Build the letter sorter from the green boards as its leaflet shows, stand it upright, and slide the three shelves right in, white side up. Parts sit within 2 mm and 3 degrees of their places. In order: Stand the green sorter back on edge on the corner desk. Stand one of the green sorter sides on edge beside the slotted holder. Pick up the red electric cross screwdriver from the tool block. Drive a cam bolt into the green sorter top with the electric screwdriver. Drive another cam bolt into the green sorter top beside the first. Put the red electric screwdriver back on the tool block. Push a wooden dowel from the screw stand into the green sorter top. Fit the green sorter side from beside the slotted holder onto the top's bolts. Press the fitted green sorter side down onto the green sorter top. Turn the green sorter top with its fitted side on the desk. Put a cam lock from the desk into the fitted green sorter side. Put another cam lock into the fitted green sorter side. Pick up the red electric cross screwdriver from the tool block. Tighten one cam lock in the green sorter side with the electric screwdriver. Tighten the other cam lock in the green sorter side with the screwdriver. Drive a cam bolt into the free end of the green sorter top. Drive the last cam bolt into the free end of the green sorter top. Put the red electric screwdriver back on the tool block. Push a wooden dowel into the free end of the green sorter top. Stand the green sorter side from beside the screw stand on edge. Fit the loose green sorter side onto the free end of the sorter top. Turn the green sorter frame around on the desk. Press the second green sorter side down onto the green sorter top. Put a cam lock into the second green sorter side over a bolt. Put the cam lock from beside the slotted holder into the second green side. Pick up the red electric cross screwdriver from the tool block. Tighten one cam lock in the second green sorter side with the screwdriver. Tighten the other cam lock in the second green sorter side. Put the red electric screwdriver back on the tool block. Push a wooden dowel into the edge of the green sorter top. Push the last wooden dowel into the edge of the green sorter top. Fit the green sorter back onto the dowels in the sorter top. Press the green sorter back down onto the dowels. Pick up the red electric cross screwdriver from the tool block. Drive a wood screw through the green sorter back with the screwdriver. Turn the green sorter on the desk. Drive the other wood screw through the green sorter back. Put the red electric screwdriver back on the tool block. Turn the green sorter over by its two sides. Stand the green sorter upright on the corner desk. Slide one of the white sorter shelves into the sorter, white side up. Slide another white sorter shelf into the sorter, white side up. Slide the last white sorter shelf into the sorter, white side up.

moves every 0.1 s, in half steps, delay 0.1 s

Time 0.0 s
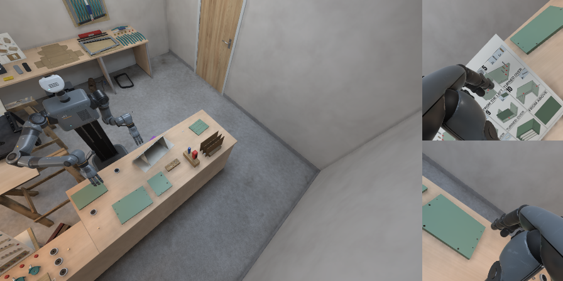C556 R326842378500600500564500423096t517487622i529606624m506607625r482607621e221797385 L370861478500600500437500577096t517513622i529394623m506393625r482393621e292863532

hold
Rt507504501i500503499m500501500
Rt537526501i501512494m500509498r500504499
Rt558556488i503527483m500525493r499513495
Rt550581468i504531476m500533487r497527485
Rt511587454i503524481m500529484r497530480
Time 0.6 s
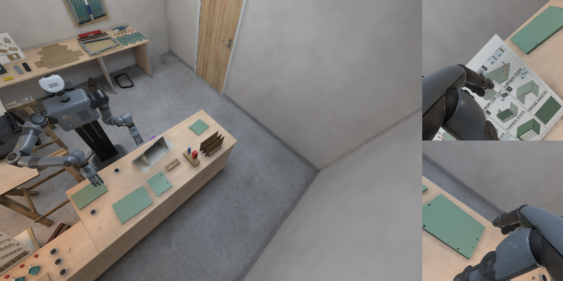C556 R326842378500600500564500423090t554511623i530617619m506618623r482612620e221797385 L370861478500600500437500577096t517513622i529394623m506393625r482393621e292863532

Rt483564463m500521484
Rt481530482m500509491
Rt491508497i500503496m500501499r500503497
Rt495496507i499493506m500469519r501489509
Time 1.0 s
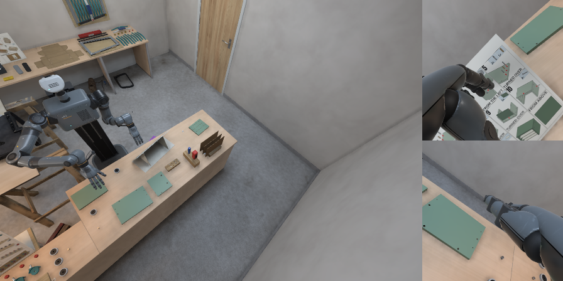C556 R326842378500600500564500423030t565599576i533640600m506650604r478641600e221797385 L370861478500600500437500577096t517513622i529394623m506393625r482393621e292863532

Rt490489514i498485513m500416513r505446521
Rt480484516i498480515m500397471r509405497
Rt475485511i498483510m500428442r507413454
Rt482491505i499490505r503453441
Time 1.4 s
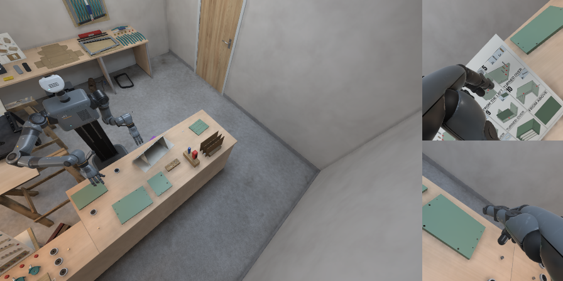C556 R326842378500600500564500423000t550588593i531619617m506549601r486563612e221797385 L370861478500600500437500577096t517513622i529394623m506393625r482393621e292863532

Rt490491500i499494502
Rt495491497i500498501m500500494
Rt498491494i500500499r500500496
Rt498492496i500502499
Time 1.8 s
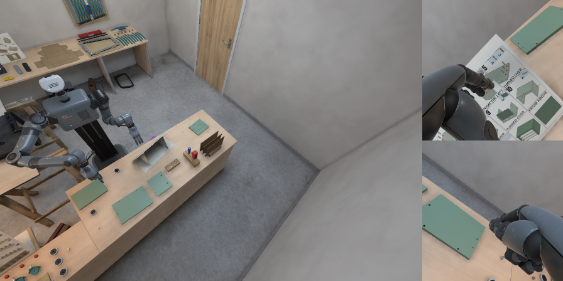C556 R326842378500600500564500423000t538585599i529610622m506540566r487537561e221797385 L370861478500600500437500577096t517513622i529394623m506393625r482393621e292863532

R500502504504502498500i500501499
R501506508509506495500i500501499
R501510512513510491500t499500500i500503498
R500514518519512488500i500504498e488508501
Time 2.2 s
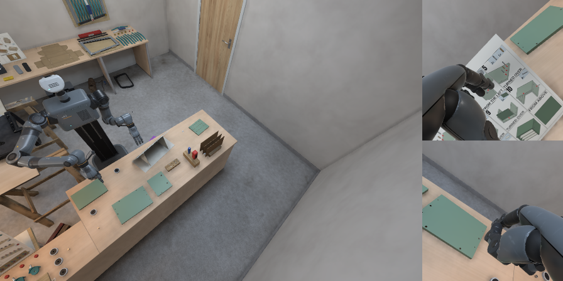C556 R327842379503600504562501421000t536577595i529607623m506540565r487537560e220799385 L370861478500600500437500577096t517513622i529394623m506393625r482393621e292863532

R502516522526516485500i500504498e484512502
R501516526532522481500e481516504
R501518530538526480500e477520506
R501518530543530478500e475520505
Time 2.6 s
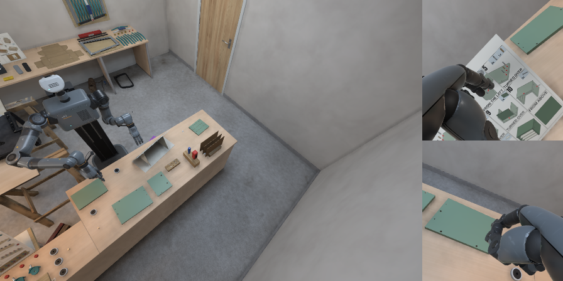C556 R327846385517596524551512415000t535577595i529607623m506540565r487537560e216802386 L370861478500600500437500577096t517513622i529394623m506393625r482393621e292862532

R501514532549536477500e469522507
R501510532555540476500e469524509
R499508532561546476500e465524510
R497504528567552477500e462524512
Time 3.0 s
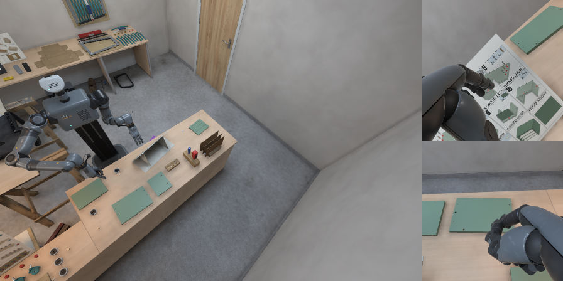C556 R329848393543576549530539413000t535577595i529607623m506540565r487537560e210807388 L370861478500600500437500577096t517513622i529394623m506393625r482393621e293863532

R496500522571556477500e462522514
R495496513577560480500e458526518
R491494505583564481500e458526520
R486496497586566483500e453522521
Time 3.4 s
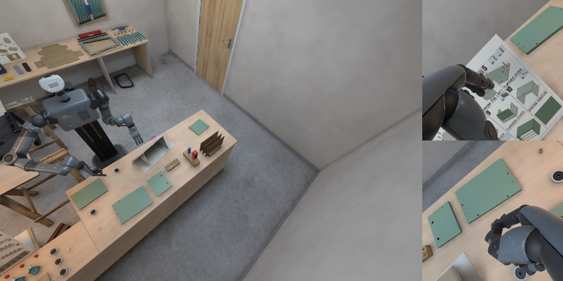C556 R329846398576535554506580440000t535577595i529606623m506540565r487537560e201812391 L370861478500600500437500577096t517513622i529394623m506393625r482393621e293863532

R479498486592570486500e453518523
R474500479596572488500e451518527
R469504471600574491500e451518529
R462512464603576493500e453514529
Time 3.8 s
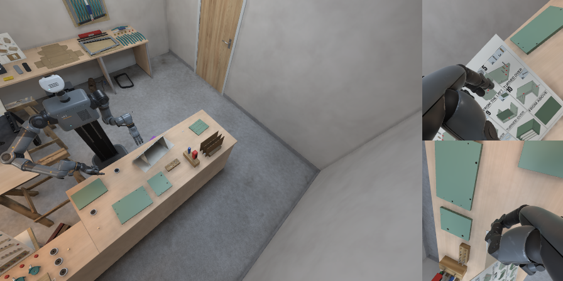C556 R325845393599500517499600507000t535577595i529606623m506540565r487537560e190816397 L370861478500600500437500577096t517513622i529394623m506393625r482393621e292863532

R456518457605576493500e455510529
R451524454606576491500
R442530456606578491500
R436538459608578491500
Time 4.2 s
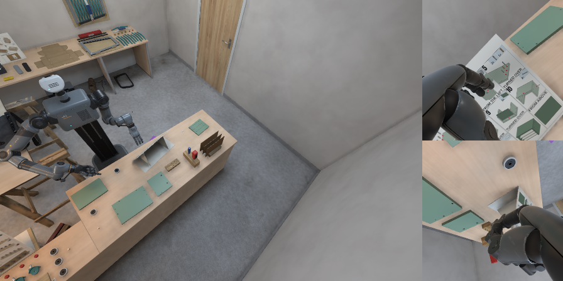C556 R315849381591506459528565571000t535577595i529606623m506540565r487537560e180817403 L370861478500600500437500577096t517513622i529394623m506393625r482393621e293863532

R434544461606576491500
R431548464604576489500
R427548468600576487500
R425550472596576486500
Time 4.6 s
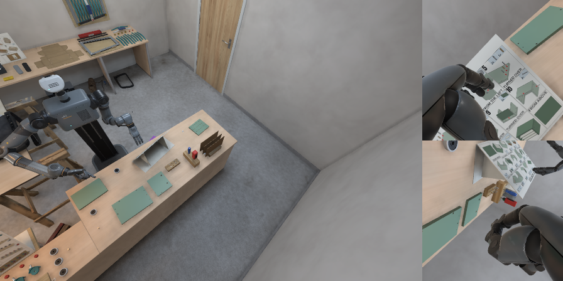C556 R298860371559548435574499567000t535577595i529606623m506540565r487537560e170815410 L370861478500600500437500577096t517513622i529394623m506393625r482393621e292863532

R426550478590574486500
R426550482586576485500e469492531
R425548486578574484500e471486527
R425548488572574484500e473484525
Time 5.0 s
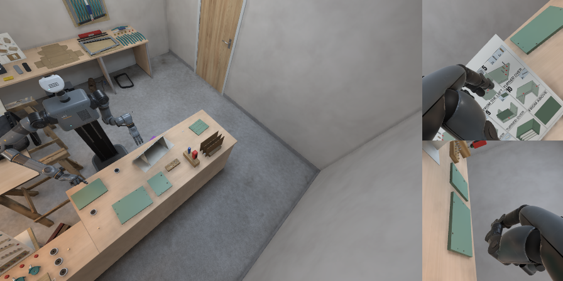C556 R281873367533583456593464502000t535577595i529606623m506540565r487537560e163812416 L370861478500600500437500577096t517513622i529394623m506393625r482393621e293863532

R429546490568572483500e478484522
R430542493562568485500e480482520
R432540495554564488500e482484518
R436536499547562489500e484482514
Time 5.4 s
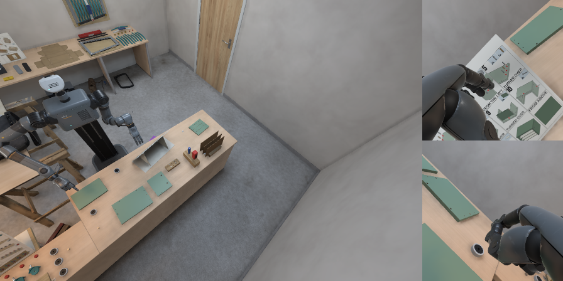C556 R264883365528595486572469438000t535577595i529606623m506540565r487537560e158809421 L370861478500600500437500577096t517513622i529394623m506393625r482393621e292863532

R439534502541558490500e487482513
R444530500535552490500e489484511
R449526503529546491500e491486509
R455522503525540495500e493488507
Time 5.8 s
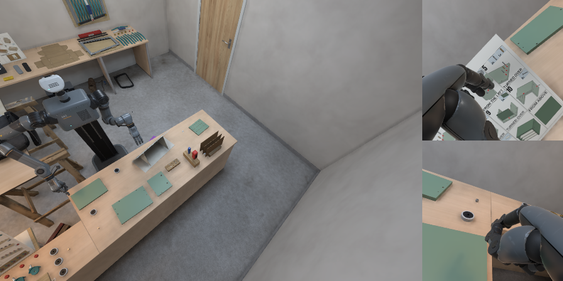C556 R251891366534594503537489408000t535577595i529606623m506540565r487537560e156805424 L370861478500600500437500577096t517513622i529394623m506393625r482393621e293863532

R461518504521534496500e495490506
R470516503514528498500e496492504
R477512504510522499500
R486506502506514499500
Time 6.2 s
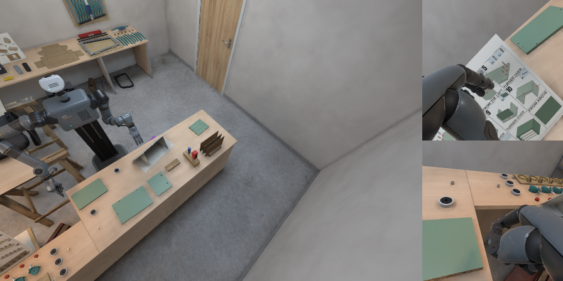C556 R244895367538592507513502401000t535577595i529606623m506540565r487537560e154804425 L370861478500600500437500577096t517513622i529394623m506393625r482393621e293863532

hold
R498502500502502500500
hold
hold
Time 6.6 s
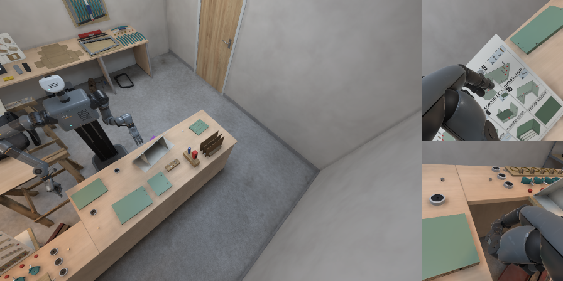C556 R242895367539592508508505400000t535577595i529606623m506540565r487537560e154804425 L370861478500600500437500577096t517513622i529394623m506393625r482393621e293863532

hold
Lt503498501i500498499
Lt530479502i501494497m500493499r500498499
Lt556449492i502478487m500482496r499488495
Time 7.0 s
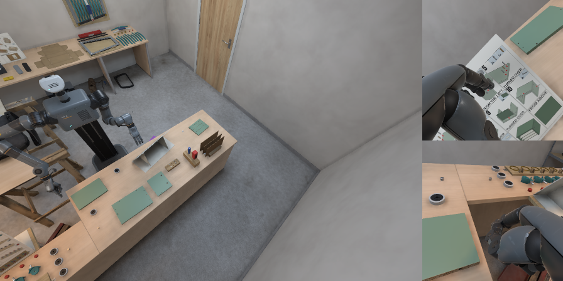C556 R242895367539592508508505400000t535577595i529606623m506540565r487537560e154803425 L370861478500600500437500577096t526508624i529394623m506391624r482393621e293863532

Lt555423472i503469480m500467487r498481491
Lt521413455i503470478m500469484r497469480
Lt487431460m500479487r498480486
Lt476461477i501494493m500487489r499489491
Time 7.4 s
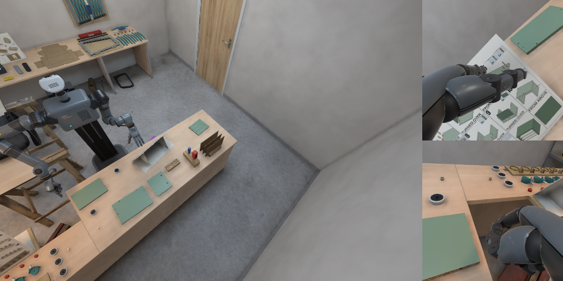C556 R242895367539592508508505400000t535577595i529606623m506540565r487537560e154803425 L370861478500600500437500577046t581423588i533363604m506358611r479366607e293863532

Lt490490495i500497497m500495496r499494494
Lt495502506i499505504m500518512r500502502
Lt493511514i499512510m500575518r504541519
Lt483515516i498518514m500604481r508590504
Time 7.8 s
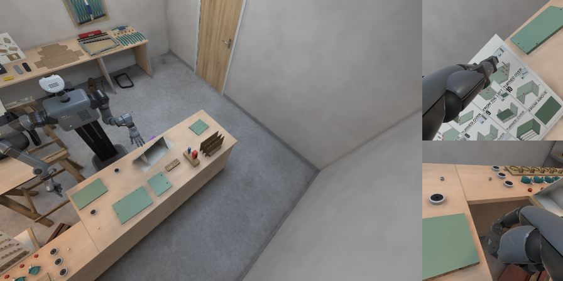C556 R242895367539592508508505400000t535577595i529606623m506540565r487537560e154803425 L370861478500600500437500577015t561405582i532368608m506379622r480371609e293863532

Lt476517513i498521512m500581445r508594459
Lt480512506i498514507m500534445r504557440
Lt490506501i499506502m500505473r500515457
Lt497504502i500500499m500500492
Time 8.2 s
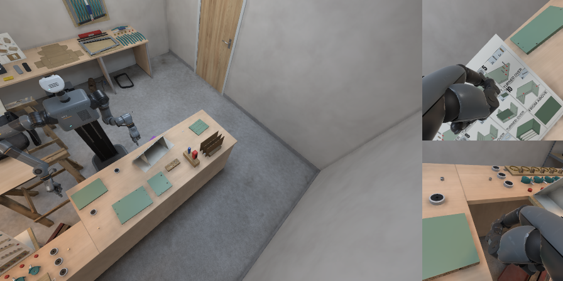C556 R242895367539592508508505400000t535577595i529606623m506540565r487537560e154803425 L370861478500600500437500577000t538420594i529391622m506459569r487463567e293863532

Lt499502502i500499499r500499496
L505496492498504502500t498501501i500497498e514500501
L514488479495514506500t499500499e548502503
L526480461491528511500e588504503
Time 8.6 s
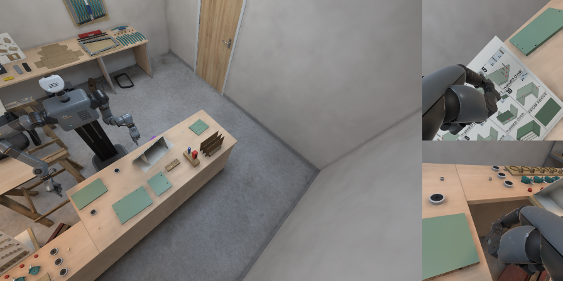C556 R242895367539592508508505400000t535577595i529606623m506540565r487537560e154803425 L371860475498600498440501580000t535423596i529394623m506460565r487462560e297863532

R502502500 L539470440486540515500e625496501
R502502500 L546462427484550518500e645482497
L549456421482554520500e650464492
R500502500 L545452416482554522500e644448485
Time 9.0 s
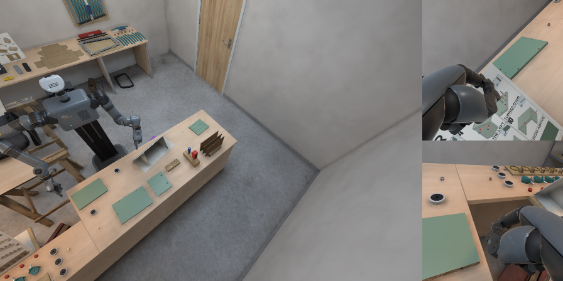C556 R243895367539592508508505400000t535577595i529606623m506540565r487537560e154804425 L379852460483598491472504596000t536423595i529394623m506460565r487462559e327859532

L539452414484556522500e635432478
R500504500 L531452415486556523500e619422460
R500504500 L520450412489556523500e605412443
L501448412495554524500e592402433
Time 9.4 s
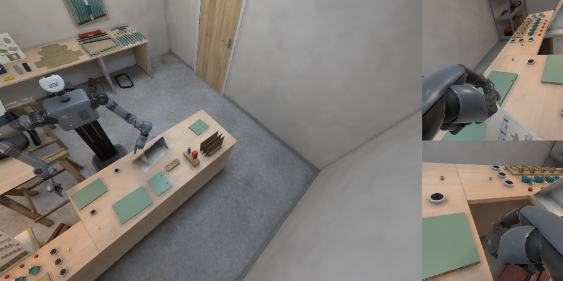C556 R243896367539592508508505400000t535577595i529606623m506540565r487537560e155805425 L386841442463593495513511598000t536423595i529394623m506460565r487462559e355842523

R498502500 L479448413503550525500e574396430
R498504500 L450452424512542521500e553402433
L420456439523530514500e534420449
R500502500 L400466457533518508500e520442466
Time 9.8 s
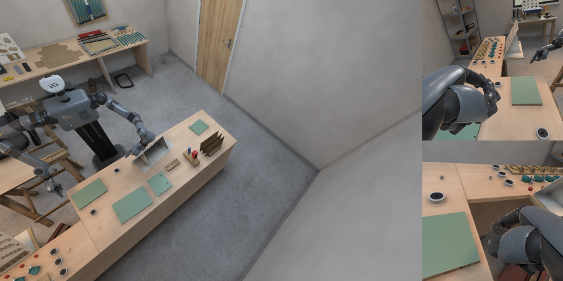C556 R243897367539592508508505400000t535577595i529606623m506540565r487537560e154805426 L378832427451586514540509591000t536423595i529394623m506460565r487462559e366825512

R500504502 L388476476540506502500e508468479
L382482489542494499500e509476493
R500502500 L382490497545486493500e508480497
R500502500 L385496506547480489500e503488492
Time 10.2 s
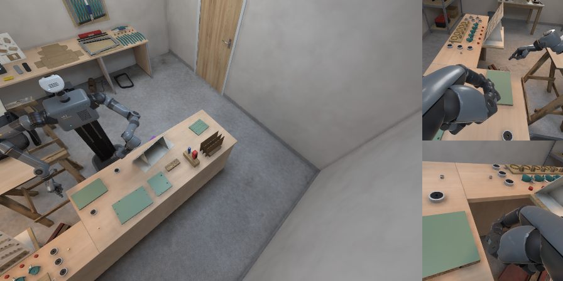C556 R242897367539592508508505400000t535577595i529606623m506540565r487537560e155806426 L354826423450577540542481589000t536423595i529394623m506460565r487462559e369816507

R500504500 L386502510550476487500e499490488
L396504511550474485500e504472484
R500504500 L402510512548470483500e504468480
L410516512547468479500
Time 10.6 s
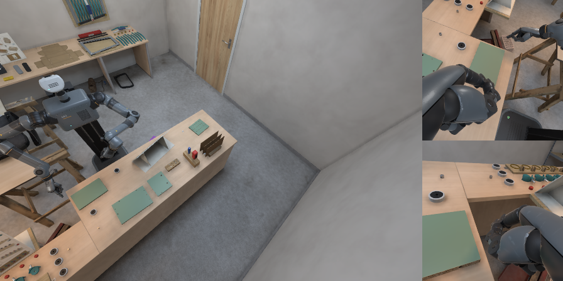C556 R243898367539592508508505400000t535577595i529606623m506540565r487537560e155807426 L330826426449563558522444580000t536423595i529394623m506460565r487462559e370811504

R500502502 L416522513547466479500e495476469
R500502500 L422530512543464476500e497466472
L433540509537460474500e493476471
R500502500 L439556504529458469500e489492473
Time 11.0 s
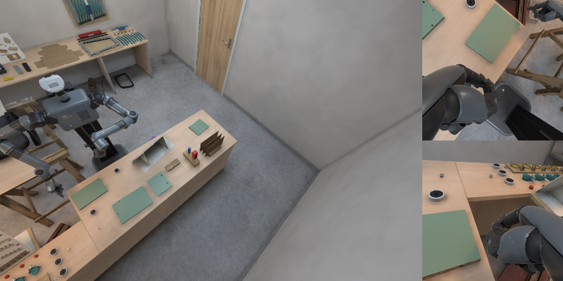C556 R243899367539592508508505400000t535577595i529606623m506540565r487537560e155807426 L309833429441551563487417555000t536423595i529394623m506460565r487462559e369804496

L446578498518458466500
R500502500 L453592491502464464500
L461600486484474464500
R500502502500498500500 L468606482471482467500
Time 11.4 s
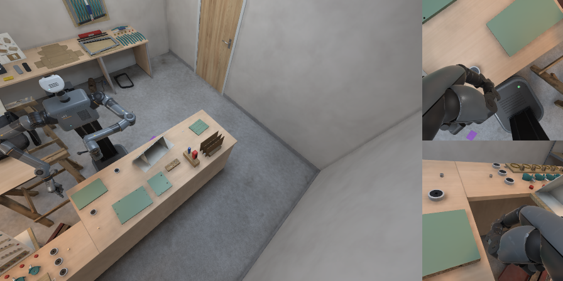C556 R242899367539592508508505400000t535577595i529606623m506540565r487537560e155808426 L299854427442565549452424544000t536423595i529394623m506460565r487462559e365807492

L472606481461490470500e483550504
L474608479455494469500
R500500500 L474610479453498471500
R500502500 L474604479453502473500
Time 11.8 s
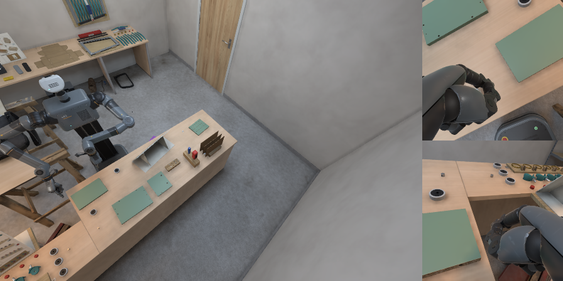C556 R242900367539592508509505401000t535577595i529606623m506540565r487537560e155808426 L294878421457588523435453560000t536423595i529394623m506460565r487462559e361818492

L476598481454504475500
L479582486460504480500
R500500500 L485558490471504487500
L492536495481502492500e488518503
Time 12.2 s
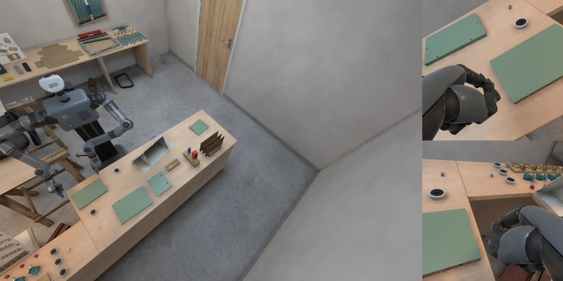C556 R242900367539592508509505401000t535577595i529606623m506540565r487537560e155808426 L290896417472596499433481571000t536423595i529394623m506460565r487462559e355828493

L498516498
hold
hold
R503490486500502502500
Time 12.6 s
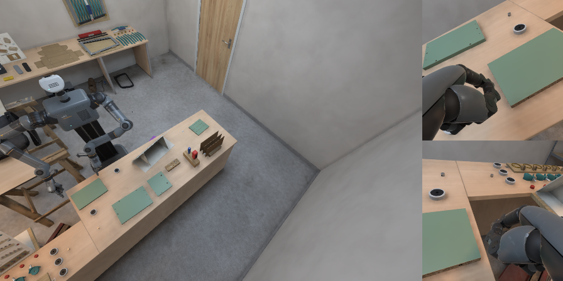C556 R242900367539592508509505401000t535577595i529606623m506540565r487537560e155808426 L289898416473596495432485572000t536423595i529394623m506460565r487462559e355828493

R509478469500502504500
R516464447499502508500
R522452430499504510500
R525444418499506510500
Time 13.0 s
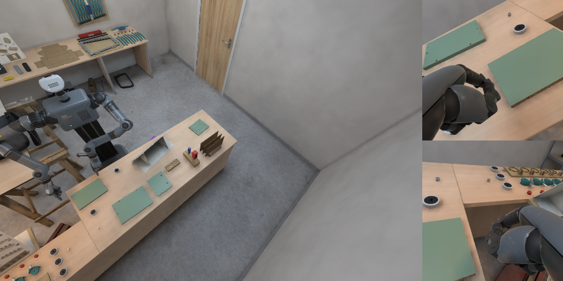C556 R245894358535593507507505400000t535577595i529606623m506540565r487537560e158805421 L289898416474596495432485572000t536423595i529394623m506460565r487462559e355828493

R523440414499506512500
R524440408500504514500
R526448404504504519500
R529466399511502525500
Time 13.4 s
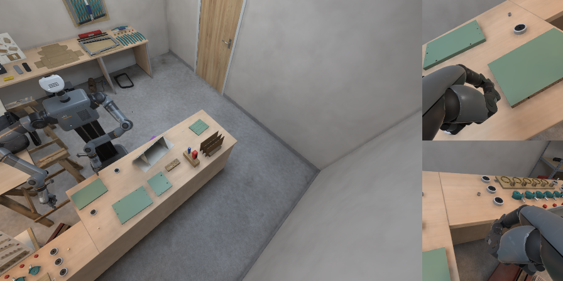C556 R250882338526596506503505400000t535577595i529606623m506540565r487537560e166799409 L290898416474596495432485572000t536423595i529394623m506460565r487462559e355828493

R537484399519498528500
R555488415529488529500
R570490443537478526500
R571508492540470518500
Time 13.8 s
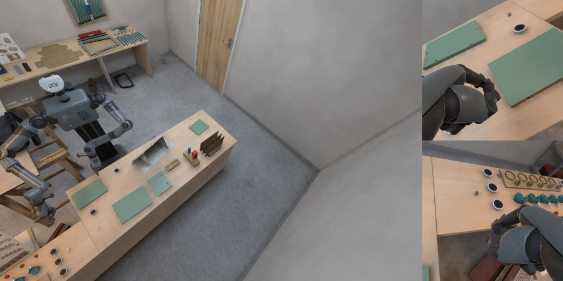C556 R261877319503596529507528404000t535577595i529606623m506540565r487537560e193808393 L289898416474596495432485572000t536423595i529394623m506460565r487462559e355828493

R559534532537464510500
R532552554528468503500
R512556556520476500500
R501546544514484498500
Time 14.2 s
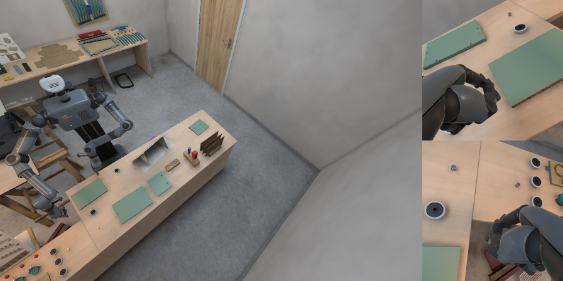C556 R269887329489587549527550417000t535577595i529606623m506540565r487537560e206814390 L290898416473596495432485572000t536423595i529394623m506460565r487462559e355828493

R501530528508490499500
R502512514
R502504504500498500500 L502500500
R500500500
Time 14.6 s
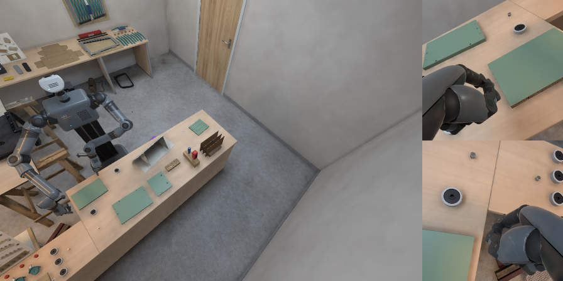C556 R269891333487585551531553421000t535577595i529606623m506540565r487537560e206815391 L290898416473596495432485572000t536423595i529394623m506460565r487462559e355828493

hold
B499500500
B491500500
B477500500
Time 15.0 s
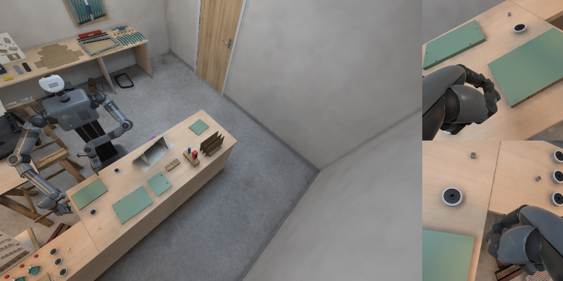C556 R269891333487585552531553421000t535577595i529606623m506540565r487537560e205815392 L289898417473596495432485572000t536423595i529394623m506460565r487462559e354828494

B468500500
B471500499
B483500499
hold
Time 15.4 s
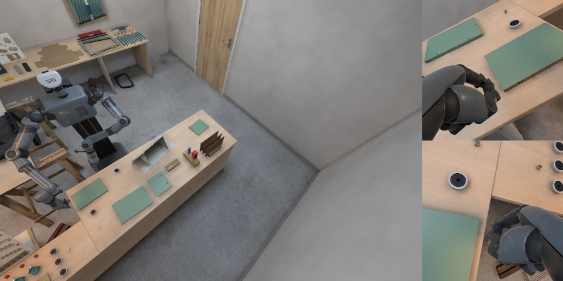C556 R259889344488585551531552420000t535577595i529606623m506540565r487537560e197815401 L280897428474596494432486572000t536423595i529394623m506460565r487462559e346828502

hold
hold
hold
hold
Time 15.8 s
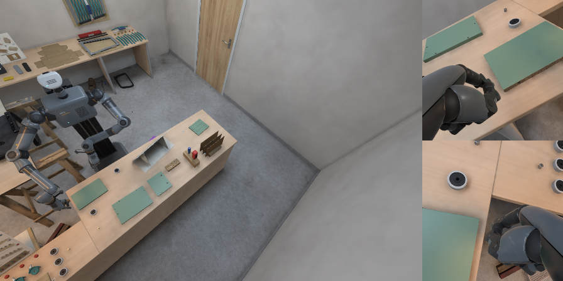C556 R261891342487585552531553421000t535577595i529606623m506540565r487537560e198815401 L282898425473596495432485572000t536423595i529394623m506460565r487462559e347828502

hold
hold
hold
hold
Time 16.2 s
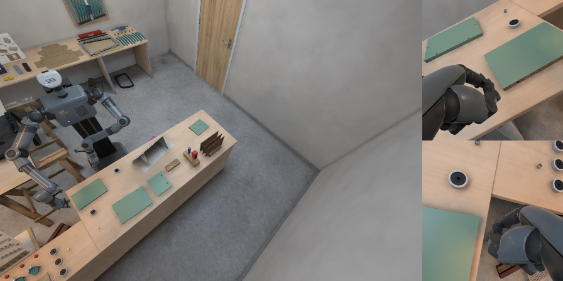C556 R261891343487585551531552421000t535577595i529606623m506540565r487537560e197815401 L281898426473596495432485572000t536423595i529394623m506460565r487462559e347828502

L513496487504500502500
L529492471507500507500
L552490449511500511500
R502500498 L572488431515500514500e514462483
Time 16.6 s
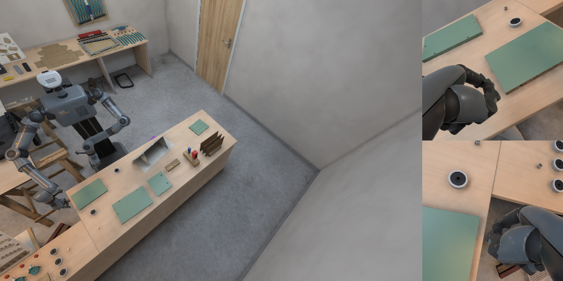C556 R261891343488585551531552421000t535577595i529606623m506540565r487537560e198815401 L288897420469595500433478571000t536423595i529394623m506460565r487462559e348826502

L581486418516502518500e509456473
L581484416518502518500e500460466
L577484424516500516500e488470461
L570484431515500514500e478476457
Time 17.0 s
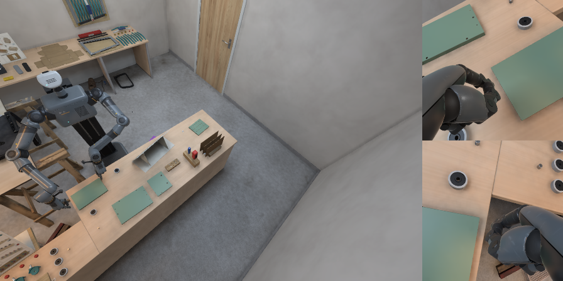C556 R261891342487585551531553421000t535577595i529606623m506540565r487537560e198815401 L303894405458590511437462568000t536423595i529394623m506460565r487462559e349819496

L552488449511500511500e478484465
R502500500502500500500 L532494467507500507500
L516496486
R500498502 L504498496500500500500
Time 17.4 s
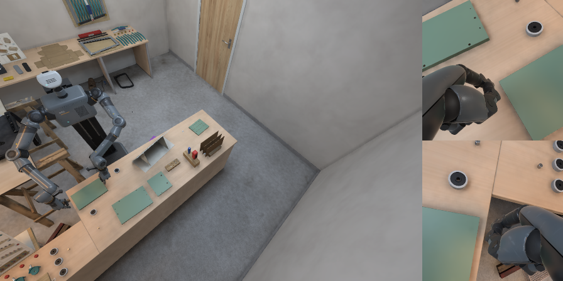C556 R261891342487584552531553421000t535577595i529606623m506540565r487537560e198815401 L313892395451585518441452565000t536423595i529394623m506460565r487462559e344815489

hold
L500500502
hold
hold
